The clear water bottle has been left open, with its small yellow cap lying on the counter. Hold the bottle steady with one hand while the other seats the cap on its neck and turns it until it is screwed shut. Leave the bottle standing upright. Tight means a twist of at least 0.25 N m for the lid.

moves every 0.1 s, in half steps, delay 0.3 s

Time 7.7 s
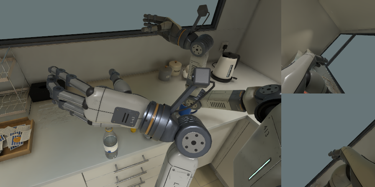C539 R508536411400498509509490599096t515488623i521606624m504606625r487607622l472604602e567607388 L476536318439495579574530560096t515512623i521394624m504394625r487393622l472396602e514608265

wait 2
Ri501500500r500489501l500498501
Ri502500500m501500500r500458494l502476507
Rm502500500r502436467l506446496
Rm502500500r503448447l507438468
Ri501500500r502476454l504461454
Rr501496475l502487462
Rr500500493l500501483
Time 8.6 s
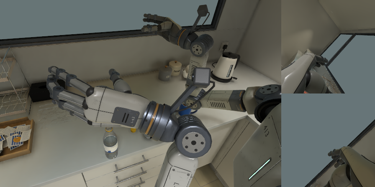C539 R508536411400498509509490599096t515488623i523605624m505606625r488564615l474579609e567607388 L476536318439495579574530560096t515512623i521394624m504394625r487393622l472396602e514608265

Rt500501500i500499500m500499500r500500497l501500495
R497510498501498496500t500512501i500485501m500488500l501500498 L498510503498502499500
R492528497503496488500i500485501 L496526507495502497500
R489546495509494479500t500514501i500487500m500488500r500500499l500500499 L495544511493504493500
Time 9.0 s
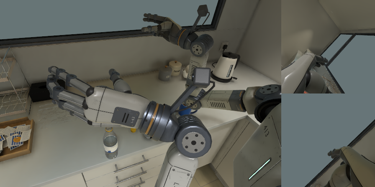C539 R508536411400498509509490599096t515488623i524605624m506606625r490540568l478539562e567607388 L476536318439494579574530560096t515512623i521394624m504394625r487393622l472396602e514608265

R486560493510492473500t500512500i500489500m500488500 L495556516491506492500
R484566492510490471500t500511500i500495500m500488500 L493566517489508491500e522530474
R484570492511488469500t500506500i500495500m500495500 L493572517489508488500e522528469
R484572492511488469500t500501500i501500500 L493574517489508488500e525528473
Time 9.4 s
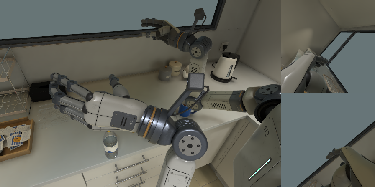C539 R506542410400506506505486599078t515500624i524590625m506595625r490540566l479539560e570610389 L475542320440499580576530558096t515512623i521394624m504394625r487393622l472396602e516611264

R484572492511488469500t500507500i500495500m500497500r500500499l500500499 L495576518489508488500e525528476
R486572493511488469500t500499500i500499500m500499500r500501500l501500500 L495578516489508488500e525524473
R486572493513488470500t500508500i499496500m500495500r500500499l500500499 L495574516489508488500e524522475
R486572493513488470500t500499500i500501500m500499500r500500501l500500501 L497574515489506488500e524518478
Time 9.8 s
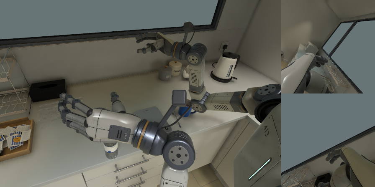C539 R503558408404528499493478597060t515509624i524584625m506585625r490540566l479539560e577614390 L474558324445510583582528550096t515512623i521394624m504394625r487393622l472396602e521617258

R486574493511486469500 L497576515489506488500e524518478
R487574491510486471500 L499576516490508489500e524516478
R488574492510486471500l501500500 L499576516490508489500e521514478
R488576492510486471500 L498578513489508488500
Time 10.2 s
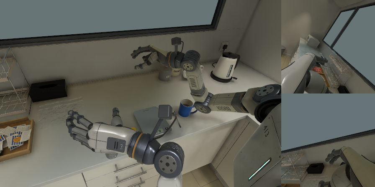C539 R500575406414550495478472594052t515514625i523581625m506582625r490540565l478539559e583617392 L473575327452522585587524544096t515512623i521394624m504394625r487393622l472396602e527622253

R490574493510486471500 L500576514489508488500
R491576492509484468500 L501578513489510488500
R491576492508484469500 L501576513490510489500
R493576493510484471500e509496508 L502578511490508489500e513504484
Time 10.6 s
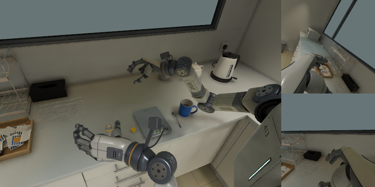C539 R497592404428569491462472588056t515512624i524582625m506582625r490540566l479539560e587618393 L473592331459532585591519537096t515512623i521394624m504394625r487393622l472396602e532625248

R495576492510484471500 L502578511490508489500
R495574492509484472500 L502576508490508489500
R495576492510484471500 L502578508489508491500
R497574493510484471500 L503578509489508491500
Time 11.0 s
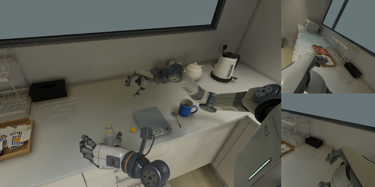C539 R496610402448584489445477580056t515512624i524582625m506582625r490540566l479539560e589617394 L474610334468542585595513529096t515512623i521394624m504394625r487393622l472396602e536627245

R499572494509484472500 L505578508490510489500e504500493
R499572494510482473500 L503576507492508490500e502498494
R500572493510482473500 L503574507491508492500
R502570494510482473500 L502566508493506493500
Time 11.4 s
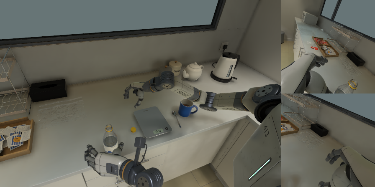C539 R496625401466594490433483573056t515512624i524582625m506582625r490540566l479539560e589617394 L474626336476549584597509523096t515512623i521394624m504394625r487393622l472396602e539628243

R503566495510484478500 L501556510494504494500
R502560497508488484500 L501546513496504495500
R501550498505492489500 L501534517497504498500
R501534498504496493500 L500522514
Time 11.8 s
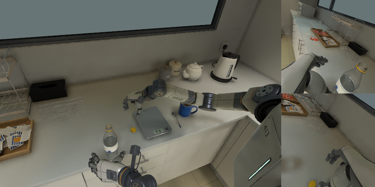C539 R497643400490599495421495561056t515512624i524582625m506582625r490540566l479539560e586617393 L475644338486556581599502516096t515512623i521394624m504394625r487393622l472396602e539629243

R501514498 L500508507498500499500
R501502498500500500500
hold
Rt500501500i500499500m500499500 Lt500499500i500501500m500501500r500501500l500501500
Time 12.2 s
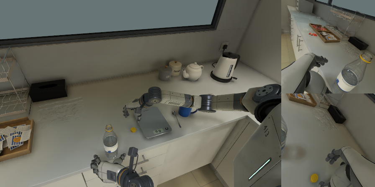C539 R497653400500600499417500555056t515512624i524582625m506582625r490540566l479539560e585618392 L475652340489559580599500513096t515512623i521394624m504394625r487393622l472396602e540630246

R502516504t500505500i500495500m500495500 L498506513t500496501i500505501m500505500r500505500l500503502
R506540506 L496516536i500506501
R507562507i500495500m500495500 L492524559t500492501i500508501m500505500r500505500
R506574506t500508499i500496500m500496499r500500499l500500499 L491524576m500505500r500505500l500502501e494506575
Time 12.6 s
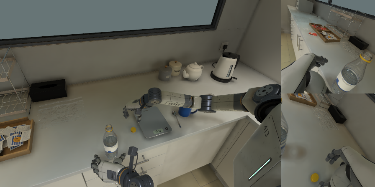C539 R498654399500600500416500555056t515512624i524582625m506582625r490540566l479539560e585618391 L475652341489559580599500513096t515512623i521395624m504394625r487393622l472396602e539630247

R505572503t500501500i500499500m500499500l500500499 L494520575t500494500i500505500m500505500r500505500l500503502e492500574
R503564502t500508499i500495499m500496499r500500498 L494512568t500496500i500504500m500505500r500505500
R502550501t500497500i500501500m500501500r500500501l500500501 L494506553t500496500i500504500m500505500r500505500
R502536501i500501500r500500501l500500501 L494502542t500495500i500504500m500505500r500505500l501505502
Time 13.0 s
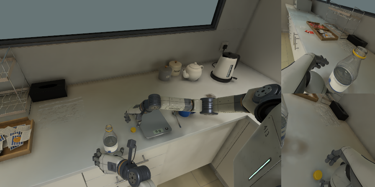C539 R499666401500600500416500555044t515517624i524576625m506576625r490540566l479539560e588621389 L474657352490559580599500513087t515504625i521404626m504400625r488400622l472399604e539632258

R501520498 L496502524t500495500i500504500m500505500r500505500l500505502
L499500509t500495500i500504500m500505500r500505500l500505502
Lt500495500i500504500m500505500r500505500l500506501
R500502500 Lt500495500i500504500m500505500r500505500l500505501
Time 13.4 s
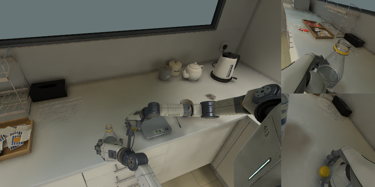C539 R499678401500600500416500555041t515519624i524575625m506576625r490540566l479539560e588624387 L473658365490559580599500513076t515499624i521409626m504406625r488406622l472404606e537630271

Lt500495500i500504500m500505500r500505500l500503500
Rt500505500i500496500m501496500 Lt500496500i500504500m500505500r500505500l499499499
R500500500 Lt500496500i500504500m500505500r500505500l499497498
R500498500i500496500m500496500 Lt500496500i500504500m500505500r499500500l499497498
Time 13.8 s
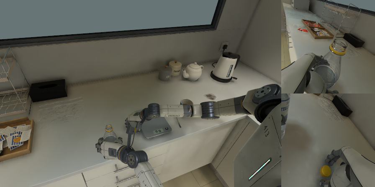C539 R499678401500600500416500555044t515517624i524576625m506576625r490540566l479539560e588624386 L472658366489559580599500513065t515493624i521414626m504413625r488412622l473415610e538630273

Rt500504500i500495500m500496500 Lt500496500i500505500m500505500r500499500l499495498
Ri500496500m500496500 Lt500496500i500505500m500505500r500499500l499492498
Rt500503500i500496500m500496500 Lt500496500i500505500m499500500
Rt500503500i500495500m500496500 Lt500501500i500505500m500499500
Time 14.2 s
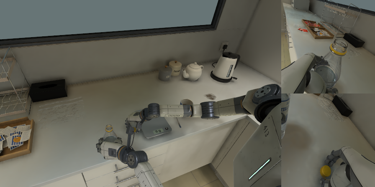C539 R499678401500600500416500555036t515522624i524573625m507573625r490540566l479539560e588624386 L472658366489559580599500513055t515488624i521418626m504418625r488416622l474418611e538630272

Rt500503500m500496500 Li500505500
Rt500499500i500495500m500496500 Lt500491499i500505499m500504499r500501500
Rt500504499i500498499m500499499l500500499 Lt501476496i500510498m500508499r500503500l500501500
Rt501512497i499496498m500497498r500500497l500500498 Lt503464491i500515497m500510498r500505500
